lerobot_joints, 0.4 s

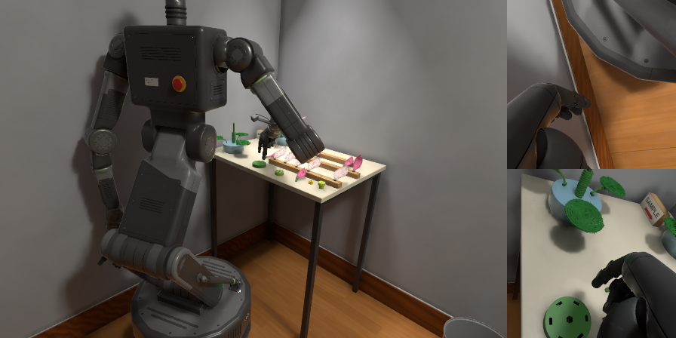R joints -5 42 -19 121 45 -60 3, 328 -182 819, -9 15 -98, 85 53 0, 52, tips 15 1 125, 15 92 125, 7 43 74, -10 40 66, -21 39 59. L joints -24 13 -30 33 -13 -13 43, -154 288 415, -67 10 -73, -74 -3 67, 96, tips 15 12 123, 21 -106 124, 4 -106 125, -13 -107 122, -28 -104 102. Torso joints 353. Base. Camera -910 -615 1256, 87 33 -36, 37 -93 3
{"right_j1.pos": -4.6, "right_j2.pos": 41.5, "right_j3.pos": -18.6, "right_j4.pos": 121.1, "right_j5.pos": 45.3, "right_j6.pos": -60.4, "right_j7.pos": 3.4, "right_grip.pos": 54, "right_thumb_x.pos": 15.1, "right_thumb_y.pos": 1.1, "right_thumb_z.pos": 124.6, "right_index_x.pos": 15.0, "right_index_y.pos": 92.2, "right_index_z.pos": 125.5, "right_middle_x.pos": 6.6, "right_middle_y.pos": 43.2, "right_middle_z.pos": 74.1, "right_ring_x.pos": -10.1, "right_ring_y.pos": 39.9, "right_ring_z.pos": 66.3, "right_little_x.pos": -21.2, "right_little_y.pos": 38.8, "right_little_z.pos": 59.5, "left_j1.pos": -23.6, "left_j2.pos": 13.5, "left_j3.pos": -29.7, "left_j4.pos": 32.6, "left_j5.pos": -12.6, "left_j6.pos": -13.0, "left_j7.pos": 42.6, "left_grip.pos": 100, "left_thumb_x.pos": 15.1, "left_thumb_y.pos": 12.0, "left_thumb_z.pos": 123.1, "left_index_x.pos": 21.1, "left_index_y.pos": -105.7, "left_index_z.pos": 124.2, "left_middle_x.pos": 4.0, "left_middle_y.pos": -106.2, "left_middle_z.pos": 125.3, "left_ring_x.pos": -12.5, "left_ring_y.pos": -106.9, "left_ring_z.pos": 121.5, "left_little_x.pos": -28.1, "left_little_y.pos": -104.4, "left_little_z.pos": 102.2, "t1.pos": 352.7, "forward.pos": 0.0, "left.pos": 0.0, "turn_left.pos": 0.0}

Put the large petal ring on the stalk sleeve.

{"right_j1.pos": -5.8, "right_j2.pos": 39.2, "right_j3.pos": -21.0, "right_j4.pos": 116.7, "right_j5.pos": 42.9, "right_j6.pos": -56.0, "right_j7.pos": 0.9, "right_grip.pos": 54, "right_thumb_x.pos": 15.2, "right_thumb_y.pos": 1.4, "right_thumb_z.pos": 124.6, "right_index_x.pos": 15.0, "right_index_y.pos": 92.2, "right_index_z.pos": 125.5, "right_middle_x.pos": 6.6, "right_middle_y.pos": 43.2, "right_middle_z.pos": 74.2, "right_ring_x.pos": -10.1, "right_ring_y.pos": 39.8, "right_ring_z.pos": 66.3, "right_little_x.pos": -20.9, "right_little_y.pos": 38.8, "right_little_z.pos": 59.5, "left_j1.pos": -23.6, "left_j2.pos": 13.5, "left_j3.pos": -29.7, "left_j4.pos": 32.6, "left_j5.pos": -12.6, "left_j6.pos": -13.0, "left_j7.pos": 42.6, "left_grip.pos": 100, "left_thumb_x.pos": 15.1, "left_thumb_y.pos": 12.0, "left_thumb_z.pos": 123.1, "left_index_x.pos": 21.1, "left_index_y.pos": -105.7, "left_index_z.pos": 124.2, "left_middle_x.pos": 4.0, "left_middle_y.pos": -106.2, "left_middle_z.pos": 125.3, "left_ring_x.pos": -12.5, "left_ring_y.pos": -106.9, "left_ring_z.pos": 121.5, "left_little_x.pos": -28.1, "left_little_y.pos": -104.4, "left_little_z.pos": 102.2, "t1.pos": 352.6, "forward.pos": 0.1, "left.pos": 0.1, "turn_left.pos": 0.0}
